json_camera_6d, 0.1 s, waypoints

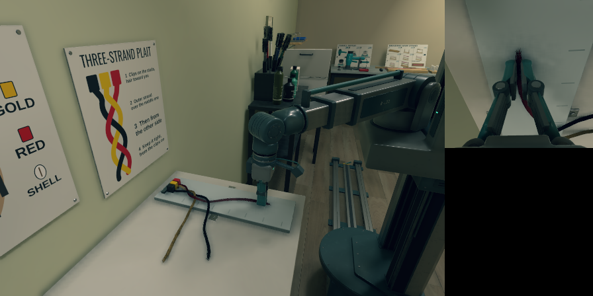R 118 153 749, 2 90 43, -38 41 -83, 5. Base. Camera 1271, -2 -90 -43
{"arm": {"position": [0.118, 0.153, 0.749], "rotation": [0.926, 0.144, -0.349, -0.377, 0.409, -0.831], "gripper": 0.005}, "base": [0.000, 0.000, 0.000]}

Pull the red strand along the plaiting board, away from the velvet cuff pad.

{"arm": {"position": [0.117, 0.153, 0.749], "rotation": [0.929, 0.141, -0.343, -0.370, 0.410, -0.834], "gripper": 0.000}, "base": [0.000, 0.000, 0.000]}
